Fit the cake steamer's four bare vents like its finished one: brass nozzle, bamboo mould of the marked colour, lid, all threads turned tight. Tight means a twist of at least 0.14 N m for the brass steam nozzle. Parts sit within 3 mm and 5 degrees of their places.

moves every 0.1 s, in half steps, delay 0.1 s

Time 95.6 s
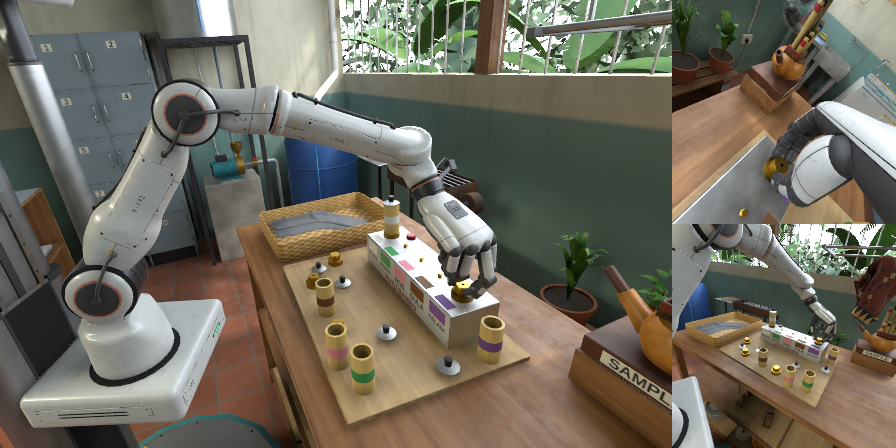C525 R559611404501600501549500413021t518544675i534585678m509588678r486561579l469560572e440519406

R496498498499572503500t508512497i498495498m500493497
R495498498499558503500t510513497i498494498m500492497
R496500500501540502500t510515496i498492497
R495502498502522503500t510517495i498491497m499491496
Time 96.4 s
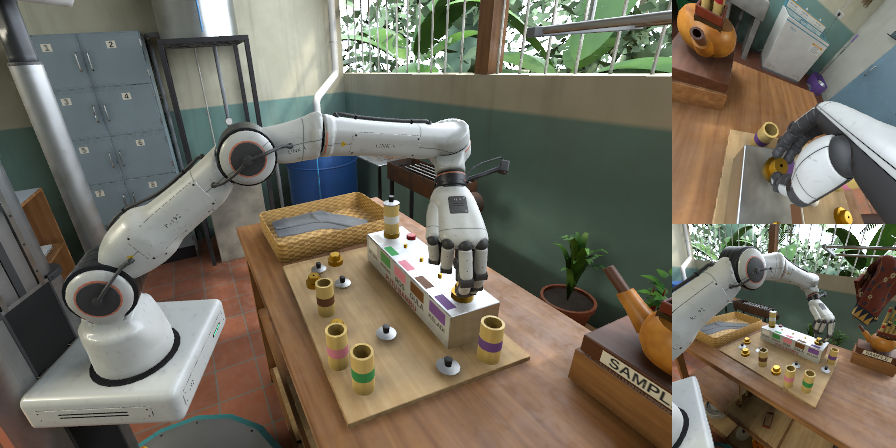C525 R559611404501600500488500401021t519545675i534585678m509589678r486561579l469560572e457538411

R493502499500502500500t503506499i499497499m500496499
Rt500499500i500501500m500501500
R496502500501502502500t500499500i500501500
R496502500t500498500i500502500m500502500
R493490499t500498500i500502500m500502500
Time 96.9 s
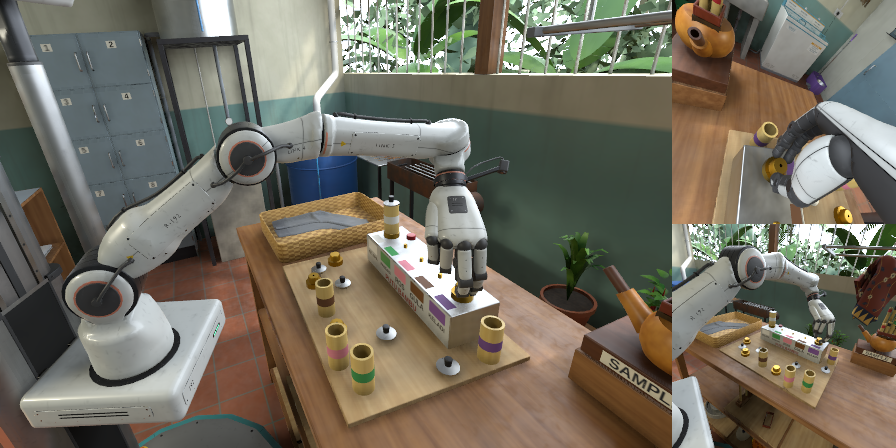C525 R559610404501600500486500401024t519543676i535587678m509590678r486561579l469560572e457538411

R490476499498496501500t500496500i500505500m500505500r500500501l500500501
R481464499500486500500t501489501i500513500m500510500r500499502l500500504
R472464500501476502500t502484501i499517500m500514500r500497508l501497507
R461472499501466502500i499514500m500512500r500498505l502495506
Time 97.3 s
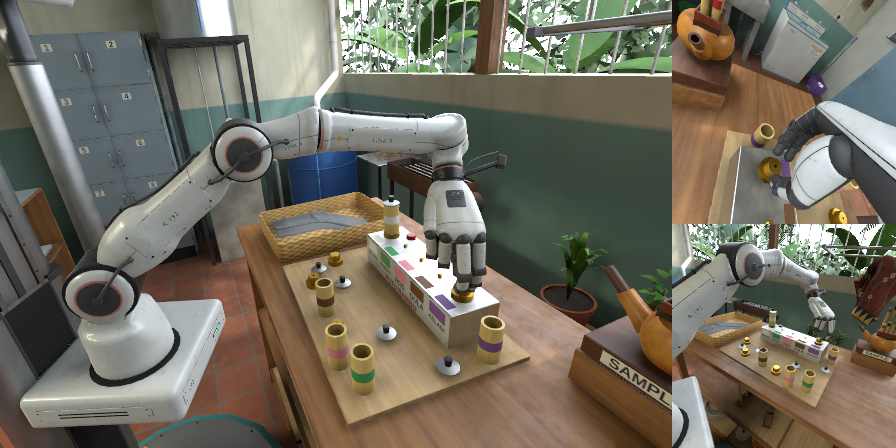C525 R557607404500600500491500400035t519538676i535594678m509596678r486561580l468560574e454534411

R453486499500462500500r500498509l501497506
R449496499502460499500r500499507l501499505
R447502500503454501500i500501500r500499507
R444508499503448501500r500500503l501500503
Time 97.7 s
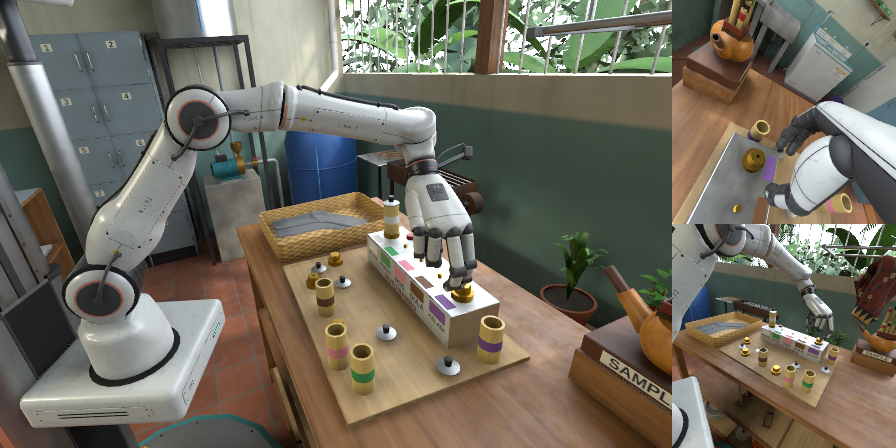C525 R548603404500600501519501402061t521525677i534608678m509608678r486558590l469555582e439518408

R444512499502444499500
R442516498502438499500
R437516499503432501500
R436518500504428500500
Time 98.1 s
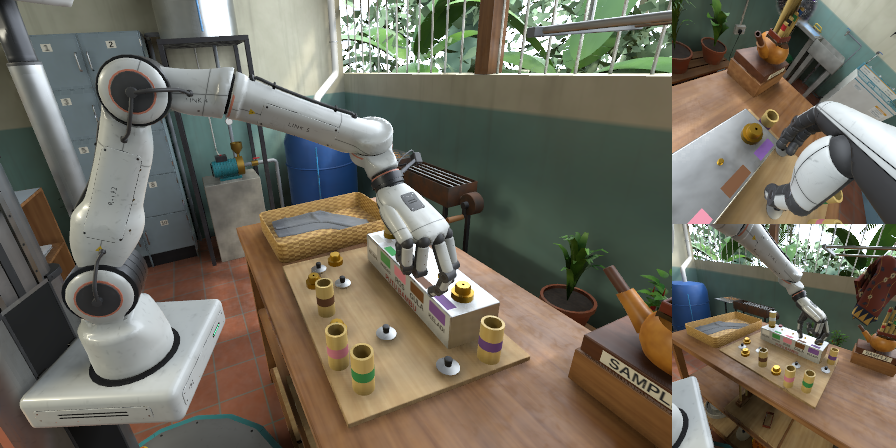C525 R534607405498600502564502423062t521525677i534608678m509608678r486558594l470555585e414504400

R436518500503426498500
R443514498503434498500
R451512498504444500500
R460510498504452500500
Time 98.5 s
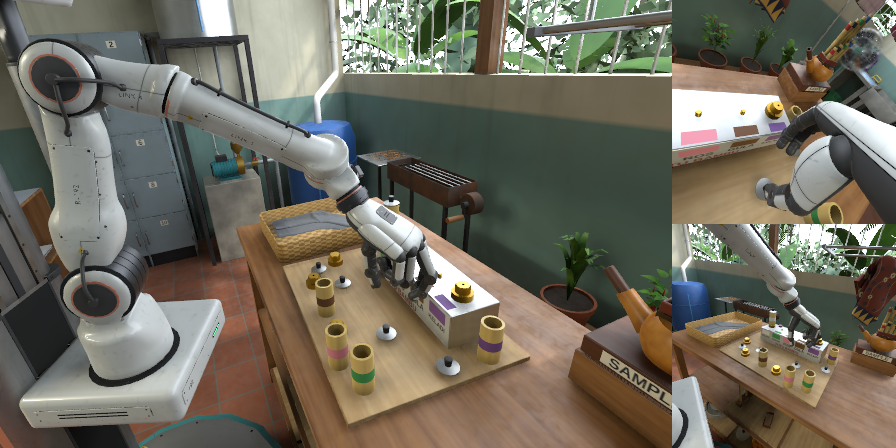C525 R522611405498600503592503461062t521525677i534608678m509608678r486558594l470555585e399501395

R467510498504460500500
R471508498503464501500
R473508497503468501500
R473508497503470501500
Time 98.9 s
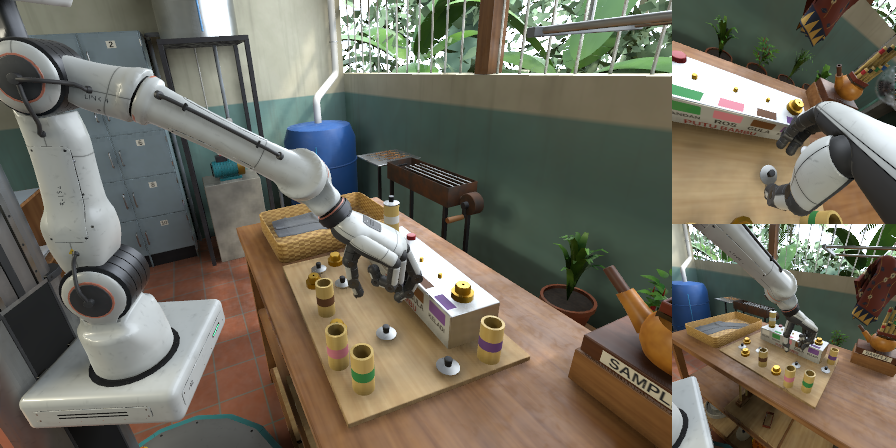C525 R514614405497600504600503496062t521525677i534608678m509608678r486558594l470555585e391500393

R472506500504470500500
R472508500504470500500
R471508498502468499500
R468510500503466501500
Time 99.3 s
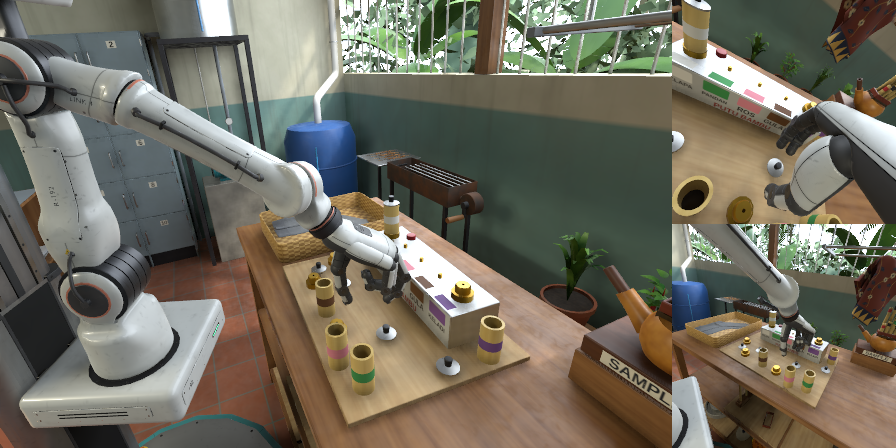C525 R508615405496600504599503516062t521525677i534608678m509608678r486558594l470555585e388500392

R466510501504466500500
R459514500504462500500
R450516501504456500500
R453514502504460500500
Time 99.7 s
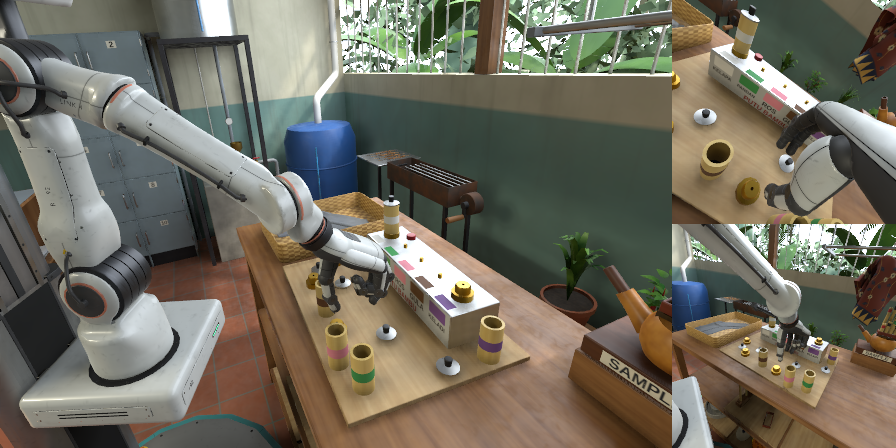C525 R500618406496600505591502542062t521525677i534608678m509608678r486558594l470555585e387500392

R459514500503468501500
R472508500503480501500
hold
R497500499
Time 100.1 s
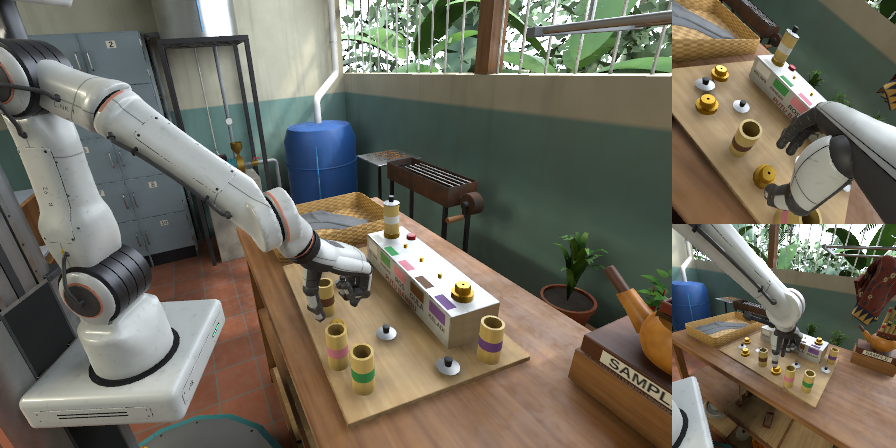C525 R492621406497600505578499562062t521525677i534608678m509608678r486558594l470555585e386500392

hold
hold
hold
R499508498t500504500i500496500m500496500
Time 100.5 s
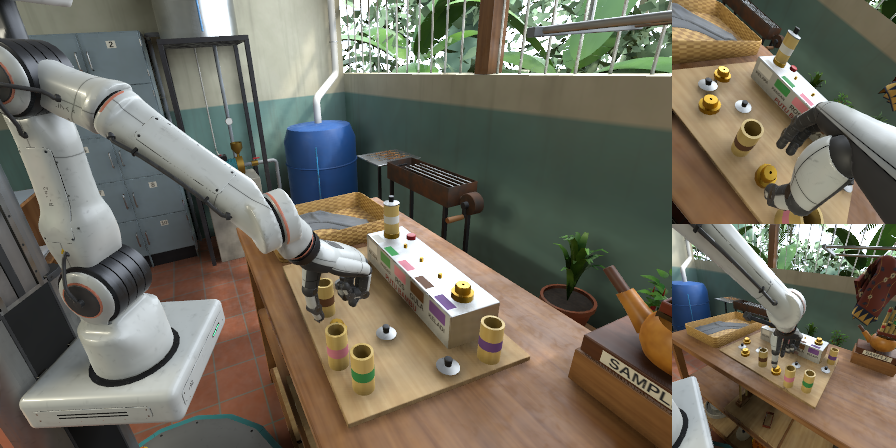C525 R491621406496600506578500562062t521525677i534608678m509608678r486558594l470555585e387500392

R499518498t500505500i500495500m500495500
R497530499499498503500t500505500i500495500m500495500
R498534501t500504500i500495500m500495500
R500534500t500504500i500495500m500495500
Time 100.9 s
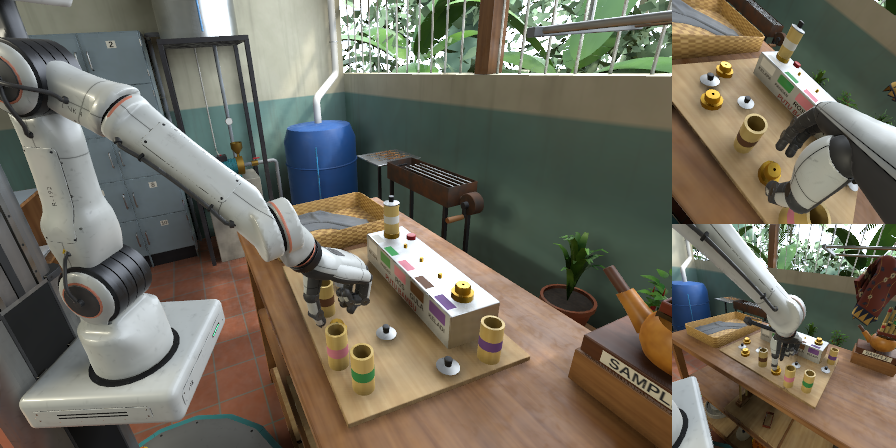C525 R491626406494600506578501563052t521530677i534603678m509603678r486558594l470555585e390500392

R500530500t500504500i500495500m500495500
R499522498t500504500i500495500m500495500
R499514498t500504500i500495500m500495500
Rt500504500i500495500m500495500
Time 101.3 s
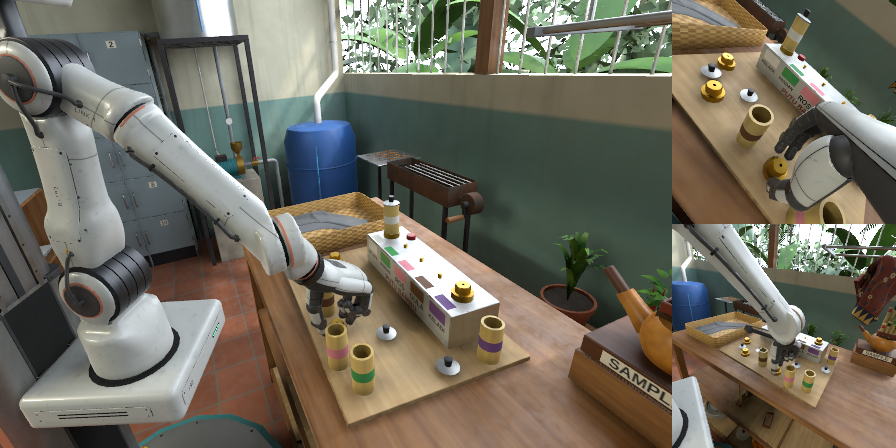C525 R491632406494600505578501563041t521534677i534596678m509596678r486558594l470555585e395500391

R498502501t500505500i500495500m500495500
Rt500505500i500495500m500494500
Rt500505500i500495500m500500499
R499498498t500505500i500495500
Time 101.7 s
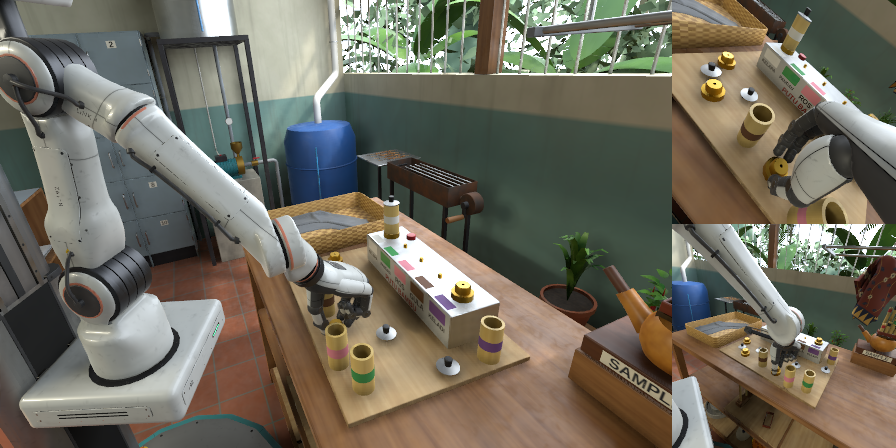C525 R491633406494600505578501563030t521539677i534590678m509591679r486558594l470555585e396500391

Rt500500499i500495500
Rt500499500i500495500
Rt500506499i499498499m500498500l500500499
Rt501514497i499497498m499495499r500500496l500500496
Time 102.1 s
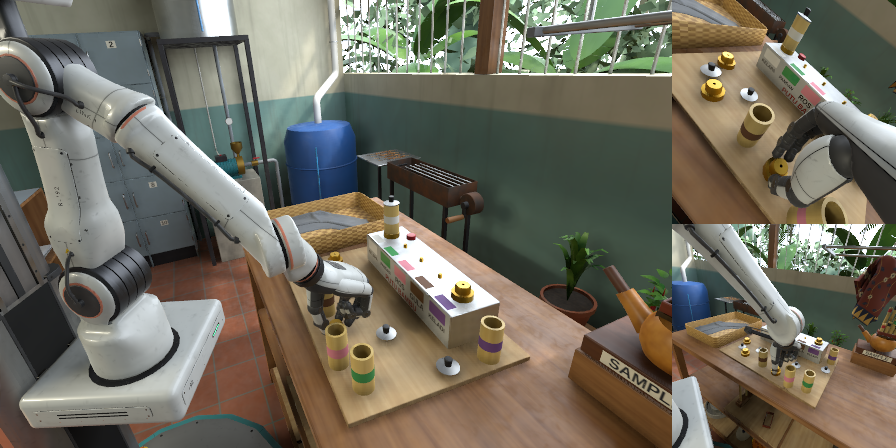C525 R491632406494600505578501563028t521539677i534586678m509593677r486558594l470555585e396500391

Rt501516496i499496498m499494498l501500496
Ri499494498r500500496l501501496
Ri498491498m500496499r499500496l501501496
Rt502508498i499493498m500498500r499500496
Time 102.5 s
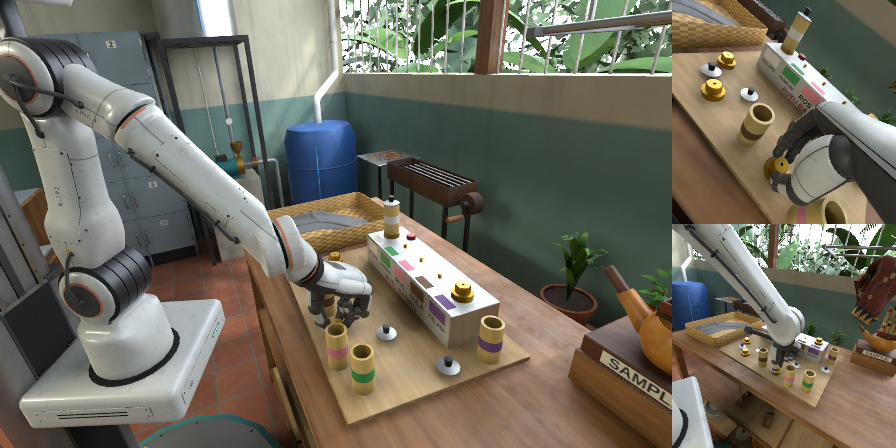C525 R491633406494600505578501563023t521544676i534588678m508590677r486557589l470556580e396500391

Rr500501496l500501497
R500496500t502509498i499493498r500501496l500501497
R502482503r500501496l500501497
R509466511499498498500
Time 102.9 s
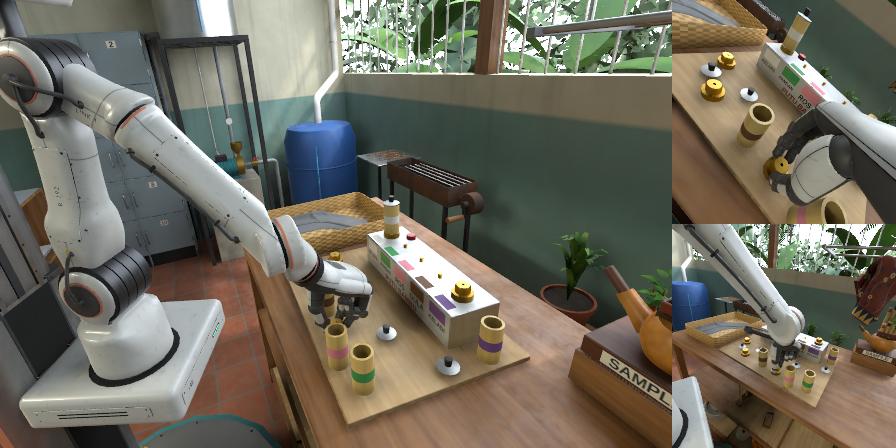C525 R491632406494600505578501563023t521544676i534587678m509590677r486558584l470557576e396500391

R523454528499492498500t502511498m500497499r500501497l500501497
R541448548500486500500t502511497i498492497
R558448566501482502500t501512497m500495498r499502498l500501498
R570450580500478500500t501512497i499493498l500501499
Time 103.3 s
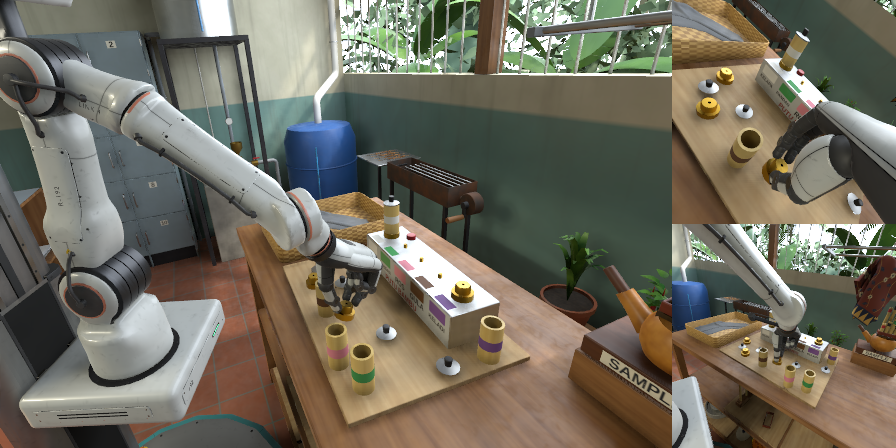C525 R498622414495600504573501569014t523550675i533582676m508588677r486559581l469559573e395500392

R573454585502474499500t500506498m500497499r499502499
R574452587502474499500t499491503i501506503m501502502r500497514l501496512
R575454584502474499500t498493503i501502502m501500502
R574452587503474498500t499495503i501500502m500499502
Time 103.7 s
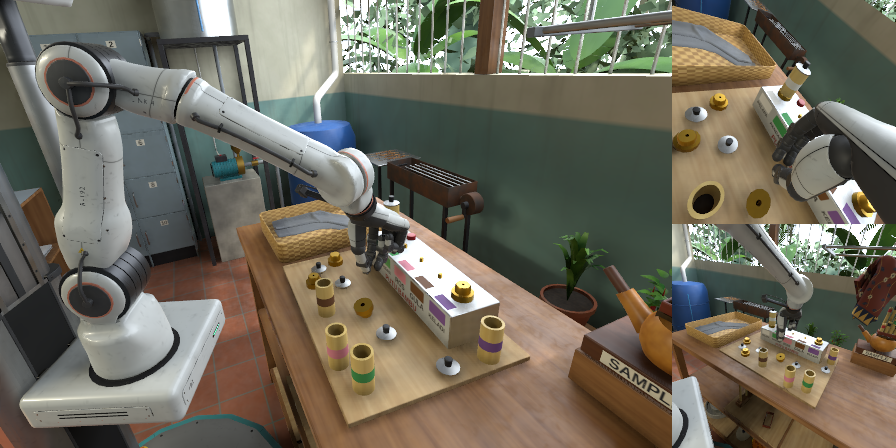C525 R515612433493600502558502581010t522553675i533582677m509586677r486558587l469556578e409503394

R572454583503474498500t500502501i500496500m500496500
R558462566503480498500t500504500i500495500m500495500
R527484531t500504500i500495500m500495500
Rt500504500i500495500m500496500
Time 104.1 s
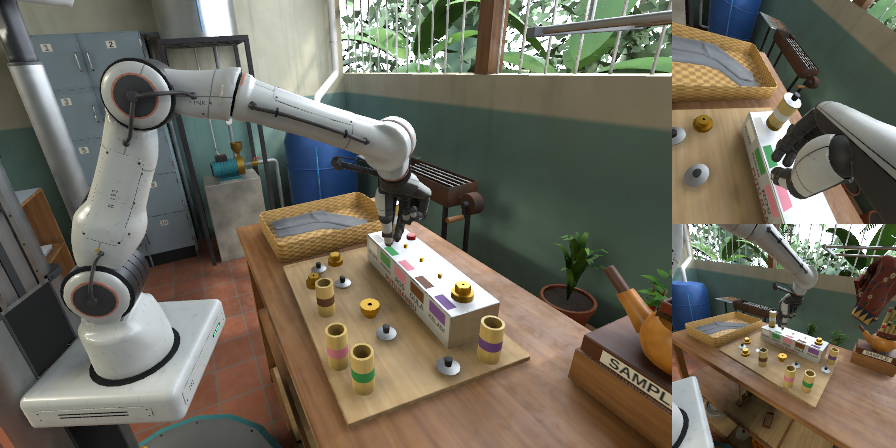C525 R529604449492600501544502590006t522553676i534578678m509582678r486557594l469555584e425509399

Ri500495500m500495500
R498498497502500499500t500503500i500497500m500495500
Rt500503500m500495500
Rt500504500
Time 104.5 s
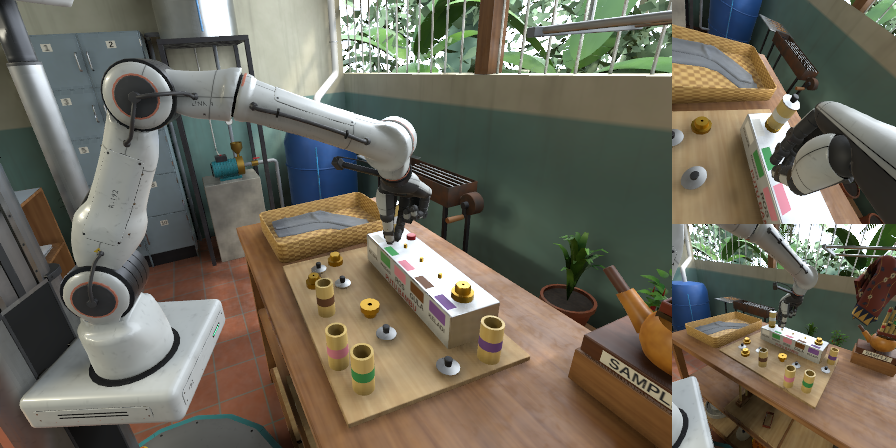C525 R529603449493600502544501590000t522557676i534573678m509576678r486557594l469555584e426509399

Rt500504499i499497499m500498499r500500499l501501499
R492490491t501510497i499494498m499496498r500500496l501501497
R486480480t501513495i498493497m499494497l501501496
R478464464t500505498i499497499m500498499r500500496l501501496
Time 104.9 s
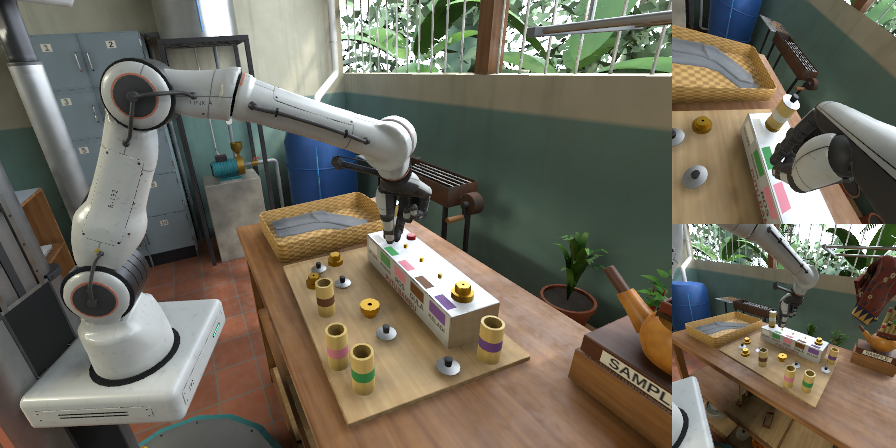C525 R528602448493600502544501590000t522559676i534572678m509573677r486557592l470556582e425509399

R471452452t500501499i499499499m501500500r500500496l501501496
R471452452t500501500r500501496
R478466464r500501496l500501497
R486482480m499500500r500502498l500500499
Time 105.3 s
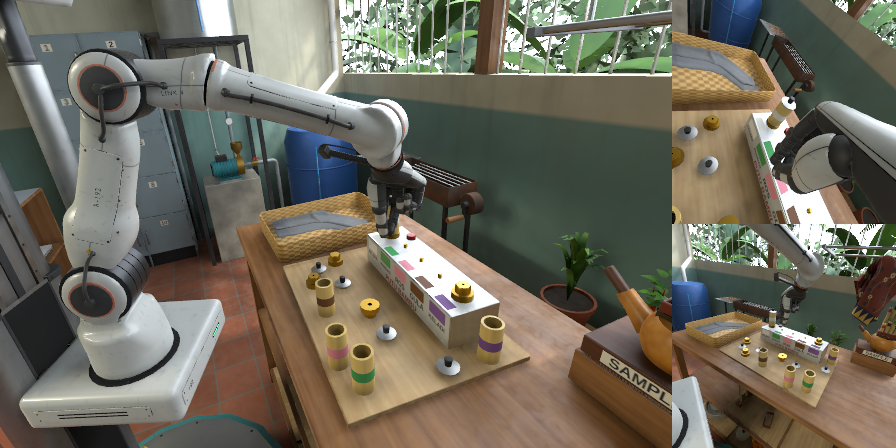C525 R523593439494600503544500590000t521559676i533573678m509573677r486557587l470557578e417505396

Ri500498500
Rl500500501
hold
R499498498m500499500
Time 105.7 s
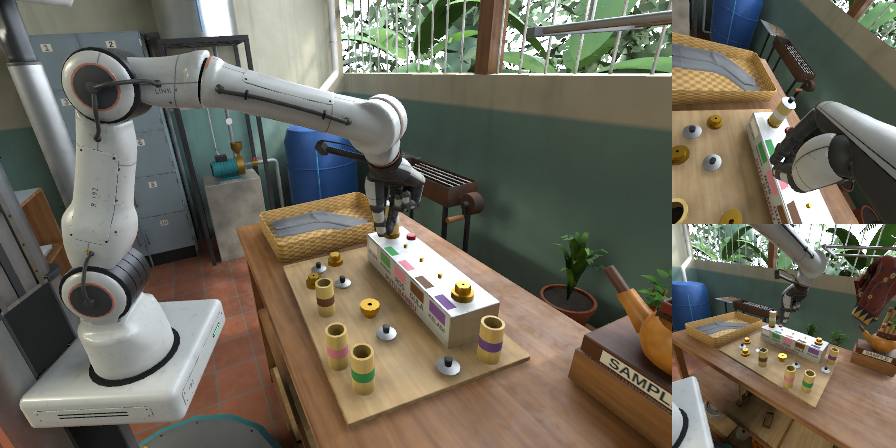C525 R522592437493600503544501590000t521559676i534573678m508574677r486559585l469557577e416505395

Rt500498500i500505501m500498498
Rt499480504i501524505m499488485r500500501
Rt499459505i498546505m498481459r500500503l501499502
Rt499440500i491555500m499488442r500498506l500500502
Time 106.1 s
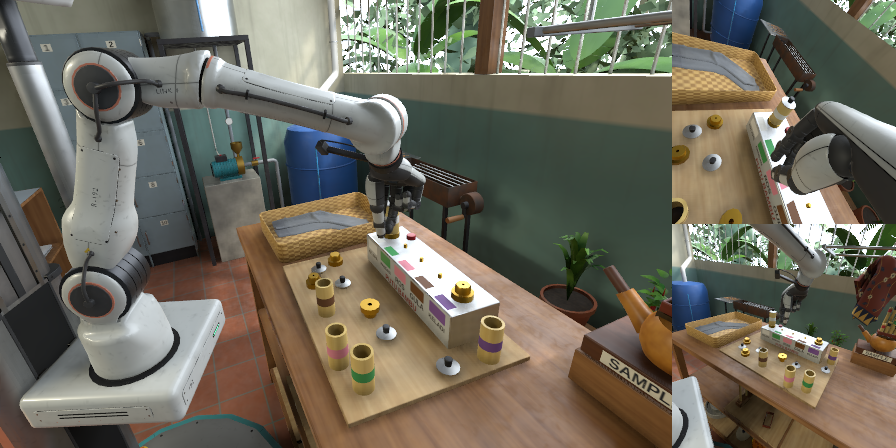C525 R522592437493600503544501590007t521548679i535588682m508565668r486559586l469557578e416505395

Rt501449496i488548494m501501448r500498507l500500504
Rt501464494i491528494m502505474r500498504l500500504
Rt501484497i495519495r500500503l500500502
Rt500493498m501502496l500499502
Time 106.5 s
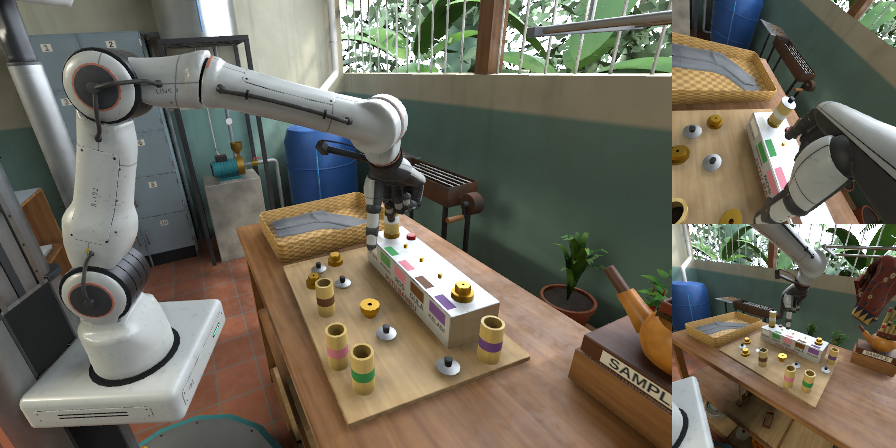C525 R522592437493600503544501590092t521488676i523643678m508560609r486556593l469557582e416505395

Rt500499500i499499500l501499502
R495502496500502500500t500505501i500491501
R493508492503504501500t500511501i500487501
R491514484506508503500t500514501i500489500
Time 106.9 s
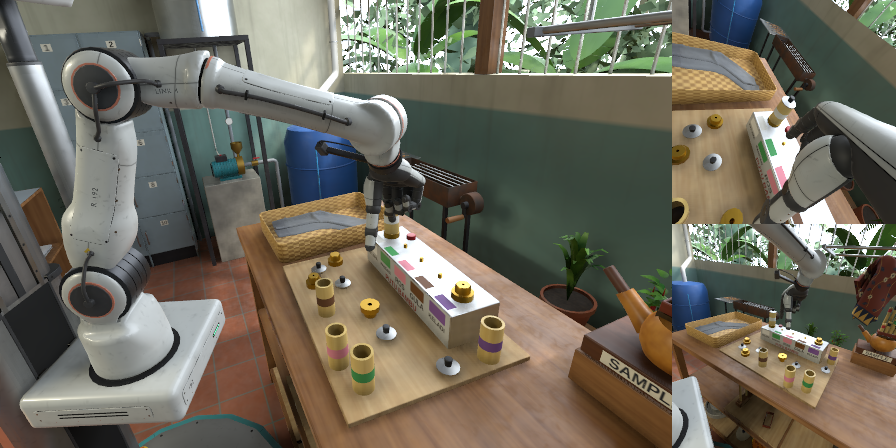C525 R521593436493600503545500589089t521489676i522637679m509562605r486557594l470556584e415505395

R490522478509512504500i499490500
R487532473511518507500t500505499i500489500
R485538469515524510500t500503499i500489500
R483540466518530515500t500509500i500490500
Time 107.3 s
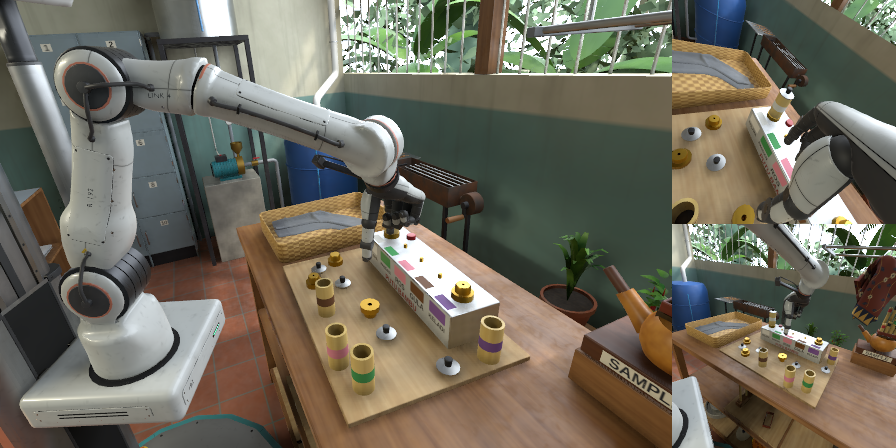C525 R519599433489599511554496584072t521500677i521624678m509562605r486557594l470556584e415504393

R481544462519532517500t500511500i500489500
R481546462519532517500t500510500i500496500
R482546464518532520500t500509500i500496500
R483544466515530519500t500510500i500498500
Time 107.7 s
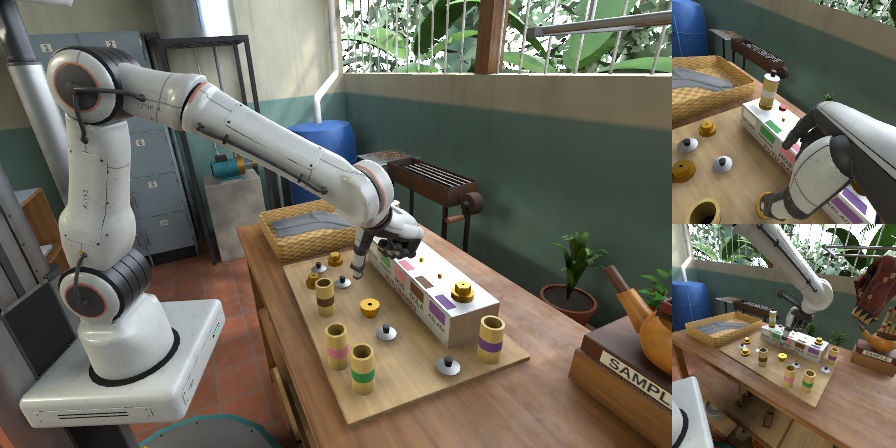C525 R515608426481594529574494567055t521511677i521614678m509562605r486557594l470556584e414504390

R484544468513526518500t500499500
R487540473512520516500t500503499i500492499m500500498r500500498l500500499
R491536480510516513500i500500499m499500500r500500499l500499500
R493530488505510509500t500504500i500501500m500500501
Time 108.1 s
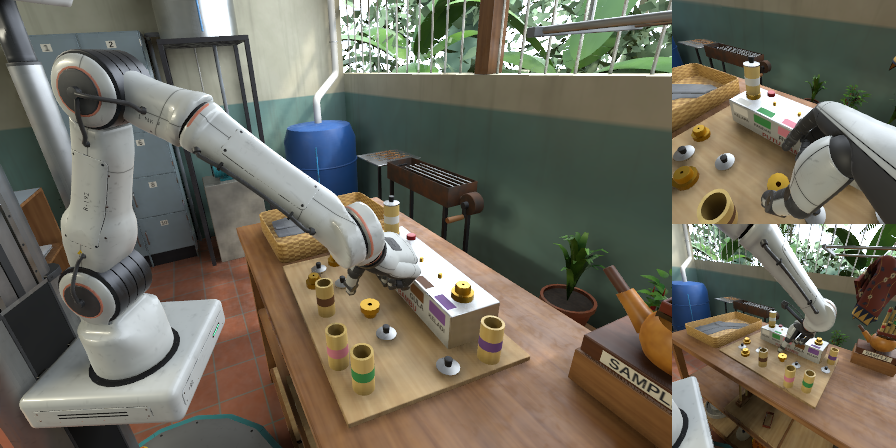C525 R512618420476587543585498552048t521516677i521609678m509562604r486557593l470556584e418506387

R494520494t500503500m500500501r500500501l500500501
R496510498498502501500
hold
hold
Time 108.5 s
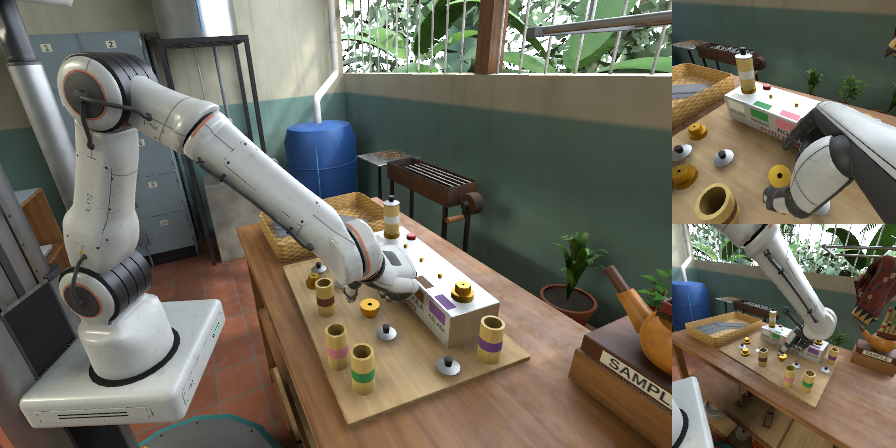C525 R511622419474586545587500549045t521520676i521612678m509562605r486557594l469555585e420507386

hold
R500508500t500502500i500499500
R500518500t500506500i500495500
R500532500
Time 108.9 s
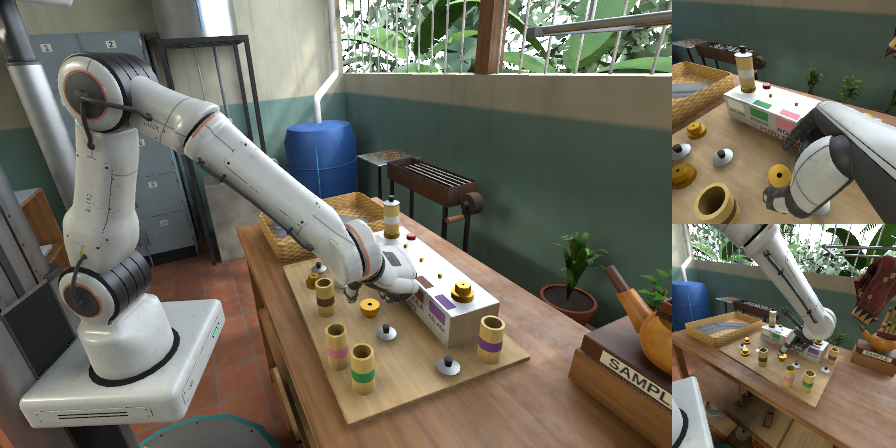C525 R511623419475586545587500549044t521521676i521611678m509562605r486557594l469556585e420507386

R500540500t500505500i500495500
R500538500502500499500t500504500i500496500m500500499r500500499l501500499
R499532498t500501500i500498500m500500501r499500500l501500500
R499524498m500500501
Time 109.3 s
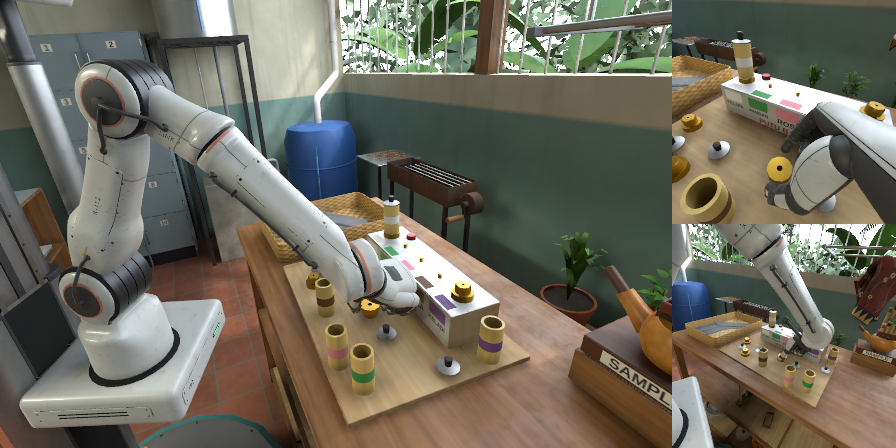C525 R512631419474585545587500549035t522528676i522605678m509562605r486557594l470556584e426509385

R497516499m500500501
R497506499499500498500
hold
hold
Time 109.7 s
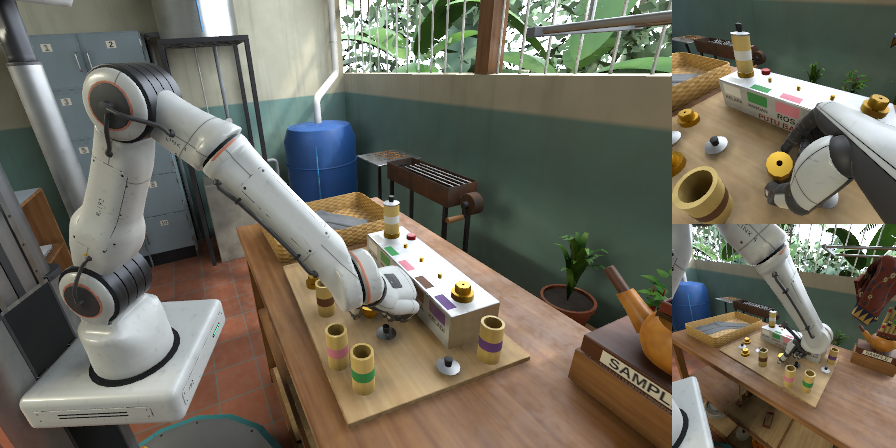C525 R512634419475586545587500549035t521527676i522605678m509562606r485557594l470556585e428510384

R498498501t500503500i500497500
Rt500505500i500494500
hold
Rt500504500i500494500
Rt500504500i500494500
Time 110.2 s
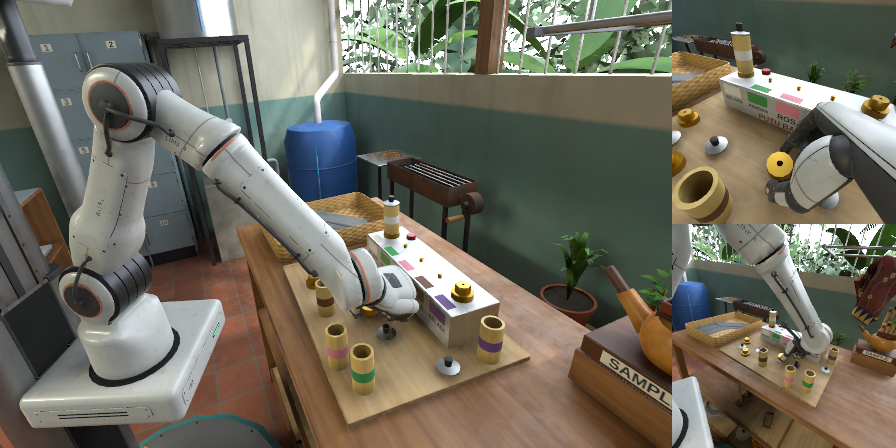C525 R512634419475586545587500549028t522532676i522600678m509562606r485557594l470556585e428510385

Ri500494500
Rt500499500i500499500
Rt500505499i500494498m500500498r500500499l500500499
Rt501511498i501488497m500499495r501500496l500500496
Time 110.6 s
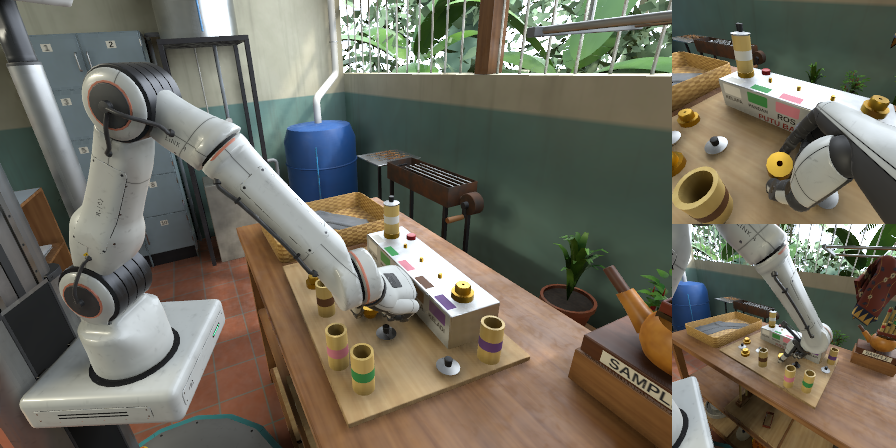C525 R512634419475586545587500549025t522533677i522597679m509562606r485557594l470556585e428510385

Rt501515497i501485496l501500496
Rt501515497m500500495r500500496l501501496
Rt501515497i502485497m500500495r500500496l501501496
Rr500500496
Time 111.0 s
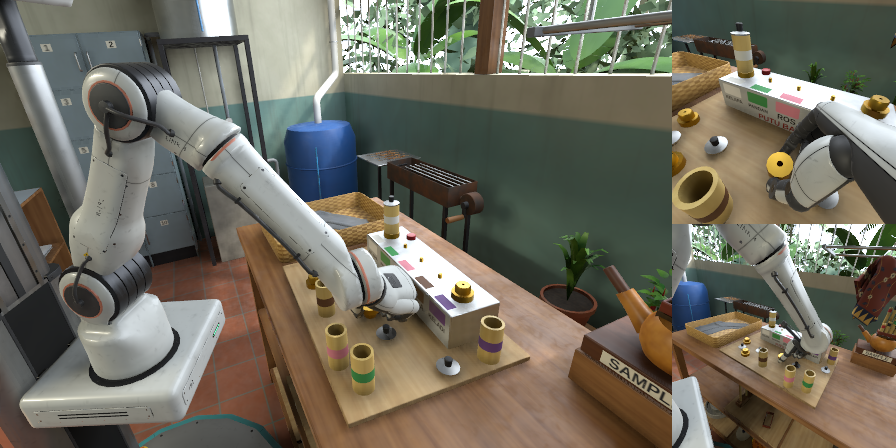C525 R512634419475586545587500549023t522534676i521595678m509561601r486557590l470556581e428510385

Rm500500496r500501496l501501497
Rm500500496r500501496l500501497
R497496499
R498486501497500499500m500500496r499501496l500501497
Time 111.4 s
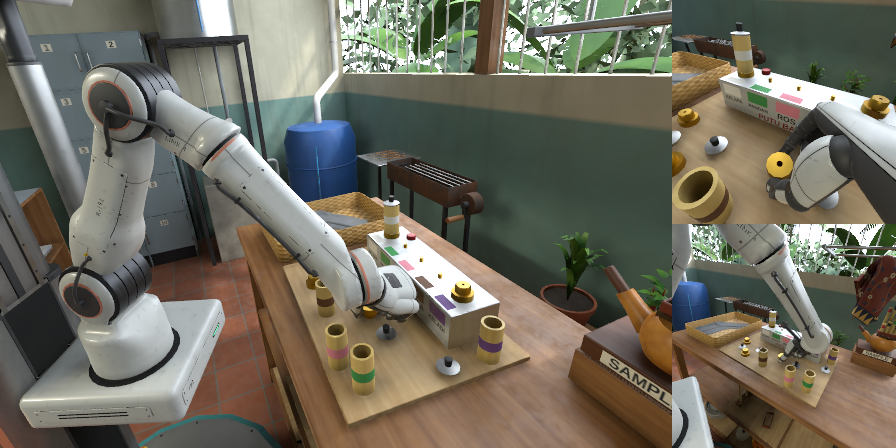C525 R512634419475586545587500549023t522534676i522595678m509561595r486557585l470557576e428510385

R498476505490498499500
R495470519469496497500m500501497r499501497l500501498
R493468532446494494500
R492472534444494490500m500502498r500502499l500501499
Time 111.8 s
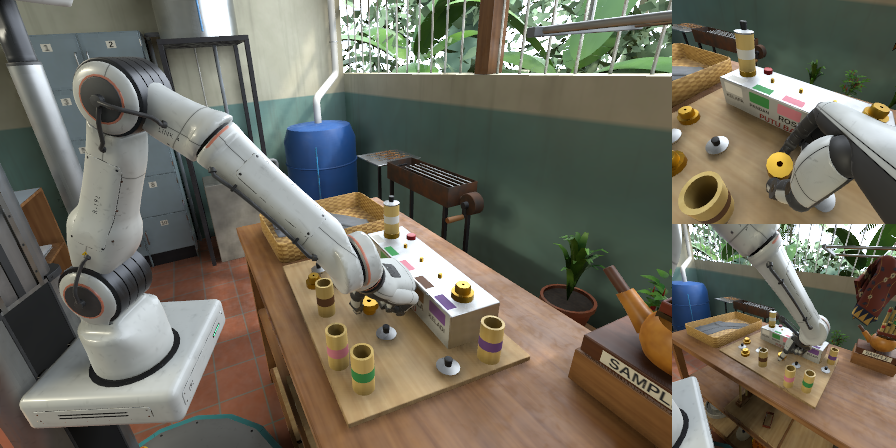C525 R511631421475590535586505550023t522534676i522595678m509562591r486558581l469559573e422507388

R494480531449494487500
R494490526456496488500
R495492524463496487500r500502499
R494496522467496486500
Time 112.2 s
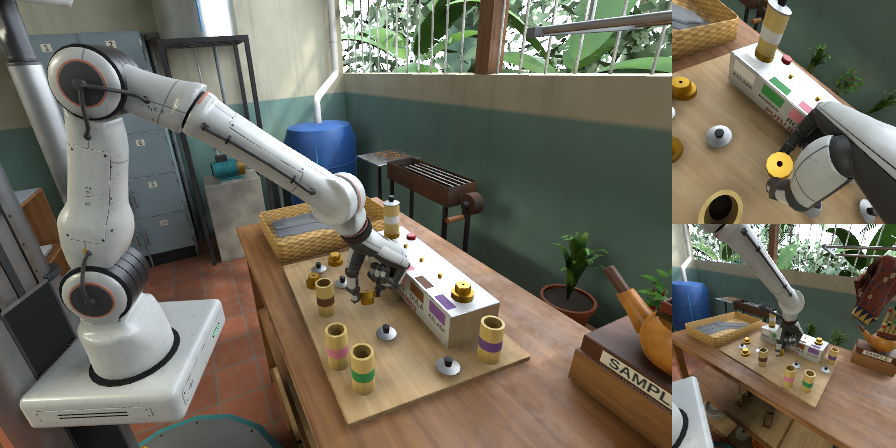C525 R510628426482598493586519548024t522534676i522595678m509564589r486560580l469560573e409503396

R493496520470496487500
R492498518472496486500
R494500517472496483500
R493502516474496483500
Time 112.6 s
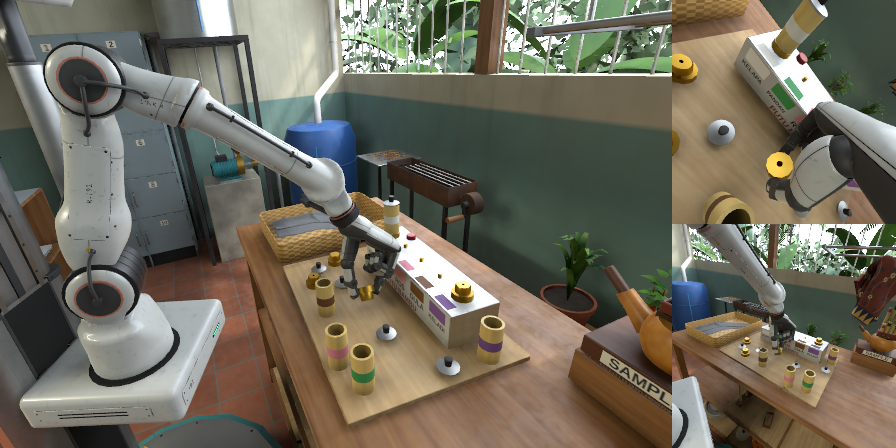C525 R510628428491596474586521547024t522534676i522595678m509564589r486561579l469560572e407502399

R493500516474496483500
R492500514476496482500
R492502514475496480500
R493504516474496478500
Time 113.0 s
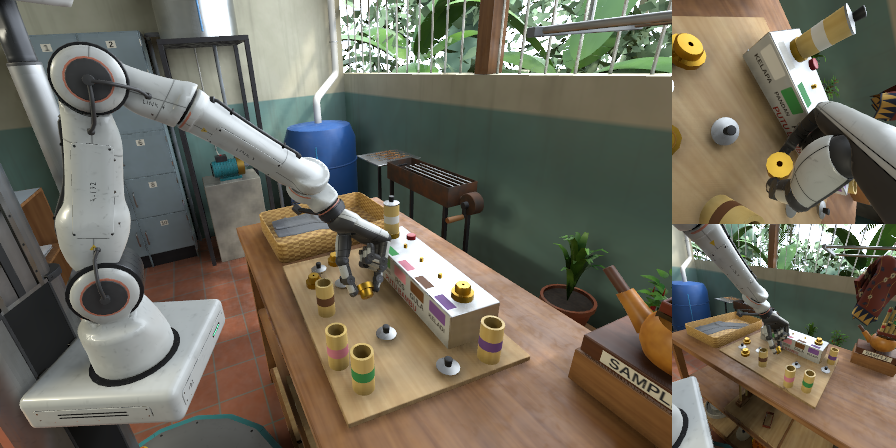C525 R509628431505590456587518545024t522534676i522595678m509564589r486561579l469560572e405502402

R491506517472496475500
R490506519468494472500
R488508523464492465500
R490508526462490462500
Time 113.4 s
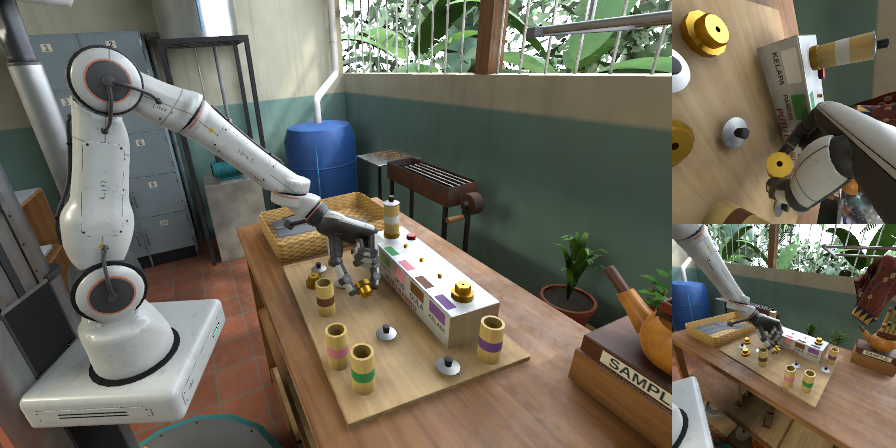C525 R509629434522576439589511545024t522534676i522595678m509564589r486561579l469560572e407503408

R490508524471492468500t499515497
R493506516478494478500
R496502505
R498500501496500498500
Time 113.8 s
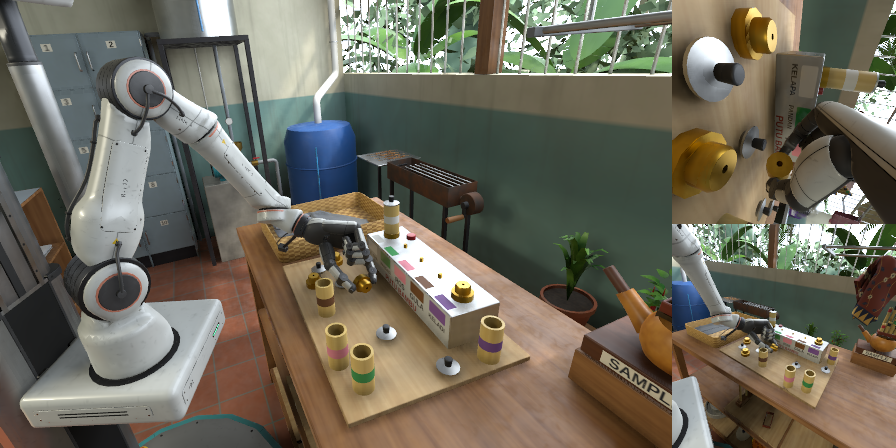C525 R508629439541553426587500549024t522534677i522595678m509564589r486561579l469560572e412508420

hold
hold
hold
hold
R500496496
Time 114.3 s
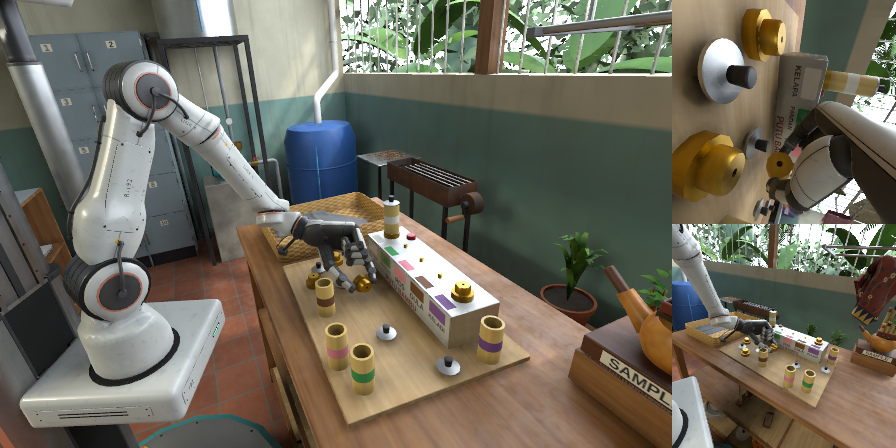C525 R508629439542552425587500549024t522534676i522595678m509564589r486561579l469560572e412509422

hold
hold
hold
R499504498
R498510497
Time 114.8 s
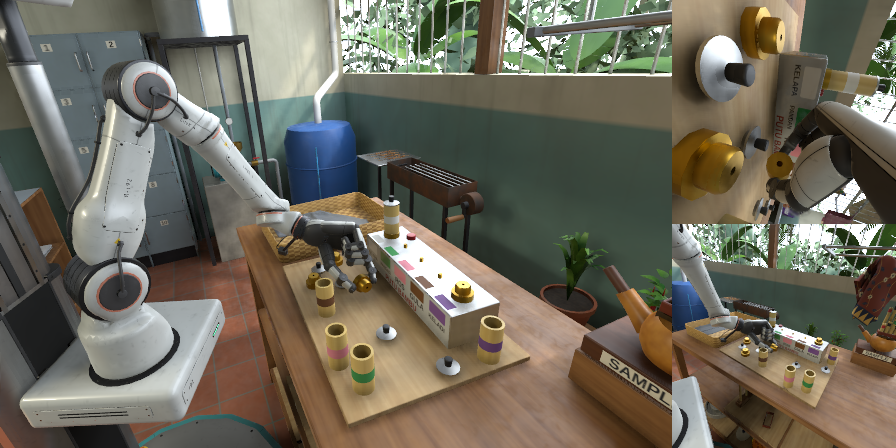C525 R508629439542552425587500549024t522534676i522595678m509564589r486561579l469560572e412509421

R498514497
R498516497499500498500
R499516498
R497512499
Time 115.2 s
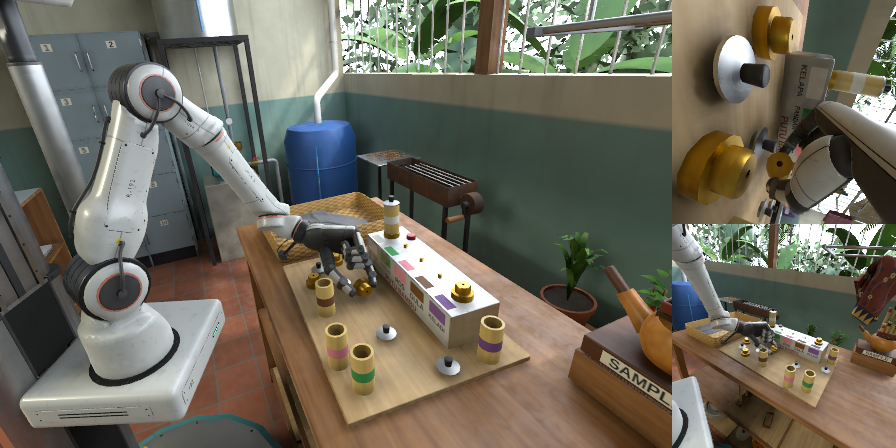C525 R508632438542551425587500549024t522534676i522595678m509564589r486561579l469560572e414510423

hold
R499500498
hold
hold
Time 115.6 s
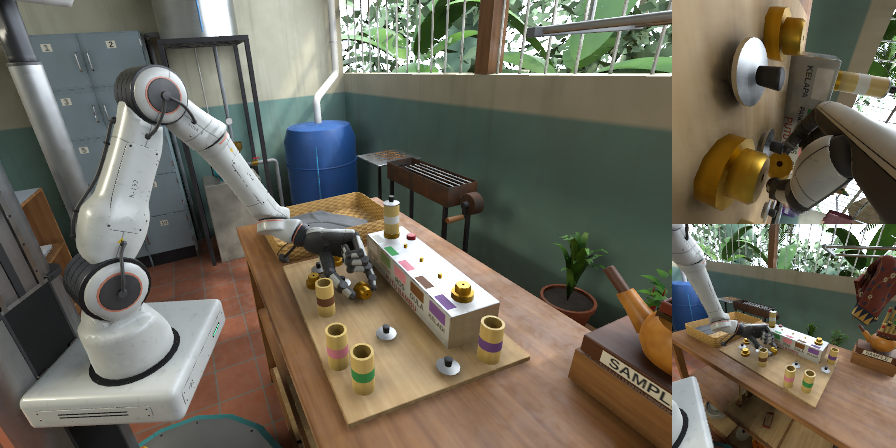C525 R508634438542551425587500549024t522534676i522595678m509564589r486561579l469560572e415511425

Rt500512498i501489498
Rt500504499i500496499
Rt500499500i500501500
Rt500498500
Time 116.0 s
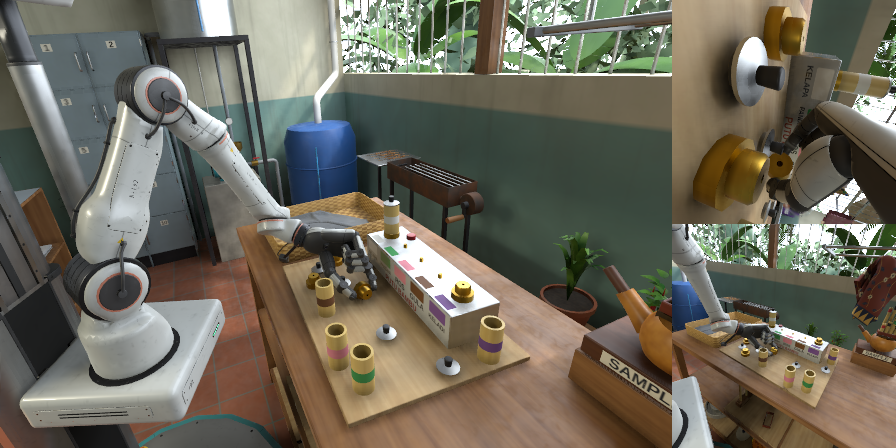C525 R508634438542551425587500549025t521534677i522596678m509564589r486561579l469560572e415511425

Rt500498500i501502500
Rt500498500i500502500
Rt500495500i500507500m500499503r500499502l500499502
Rt500490500i500512500m500499508r500500505l500500504
